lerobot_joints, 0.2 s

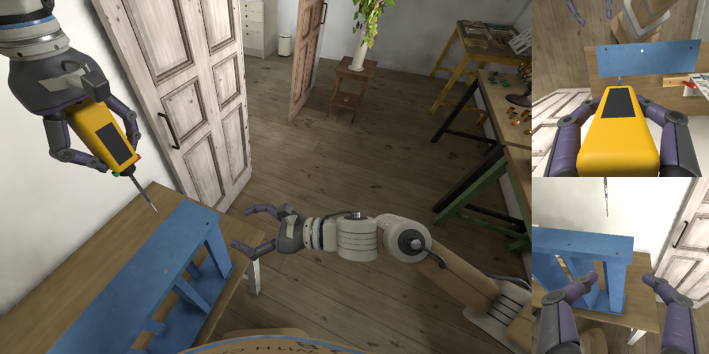R joints 21 26 -46 120 -39 -25 135, 332 40 377, 31 88 -36, 94 -33 0, 65, tips 0 -41 146, 0 40 146. L joints 146 24 -122 103 -73 49 133, 355 227 584, -2 -3 -100, -88 47 0, 35, tips 0 25 145, 0 -26 146. Torso joints 748. Base. Camera 94 -2 815, 66 -2 -75, -4 -100 0
{"right_j1.pos": 21.0, "right_j2.pos": 26.3, "right_j3.pos": -46.3, "right_j4.pos": 119.6, "right_j5.pos": -38.7, "right_j6.pos": -24.7, "right_j7.pos": 134.5, "right_grip.pos": 51, "right_thumb_x.pos": 0.0, "right_thumb_y.pos": -40.9, "right_thumb_z.pos": 145.6, "right_index_x.pos": 0.0, "right_index_y.pos": 40.3, "right_index_z.pos": 146.4, "left_j1.pos": 146.3, "left_j2.pos": 24.2, "left_j3.pos": -122.3, "left_j4.pos": 102.9, "left_j5.pos": -73.1, "left_j6.pos": 48.7, "left_j7.pos": 133.4, "left_grip.pos": 27, "left_thumb_x.pos": 0.0, "left_thumb_y.pos": 24.8, "left_thumb_z.pos": 145.0, "left_index_x.pos": 0.0, "left_index_y.pos": -26.3, "left_index_z.pos": 146.1, "t1.pos": 747.6, "forward.pos": 0.0, "left.pos": 0.0, "turn_left.pos": 0.0}

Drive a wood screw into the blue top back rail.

{"right_j1.pos": 20.8, "right_j2.pos": 25.9, "right_j3.pos": -45.8, "right_j4.pos": 119.5, "right_j5.pos": -39.2, "right_j6.pos": -24.8, "right_j7.pos": 134.5, "right_grip.pos": 52, "right_thumb_x.pos": 0.0, "right_thumb_y.pos": -41.2, "right_thumb_z.pos": 145.6, "right_index_x.pos": 0.0, "right_index_y.pos": 40.7, "right_index_z.pos": 146.4, "left_j1.pos": 145.1, "left_j2.pos": 24.5, "left_j3.pos": -120.4, "left_j4.pos": 102.0, "left_j5.pos": -75.5, "left_j6.pos": 48.2, "left_j7.pos": 132.3, "left_grip.pos": 16, "left_thumb_x.pos": 0.0, "left_thumb_y.pos": -11.3, "left_thumb_z.pos": 127.0, "left_index_x.pos": 0.0, "left_index_y.pos": 26.6, "left_index_z.pos": 112.1, "t1.pos": 746.2, "forward.pos": 0.2, "left.pos": 0.1, "turn_left.pos": 0.0}
